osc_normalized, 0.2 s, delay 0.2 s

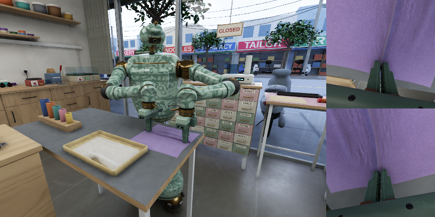R 412 115 13, 0 -1 -100, 97 -23 0, 4. L 464 320 13, 0 0 -100, -97 23 0, 4. Base. Camera 1085 438 346, -90 -33 -28, -34 94 -1

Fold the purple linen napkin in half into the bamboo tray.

[0.000, 0.004, 0.015, -0.001, 0.004, 0.004, 1.00, 0.001, 0.001, 0.013, 0.000, 0.000, 0.000, 1.00, 0.000, 0.000, 0.000]
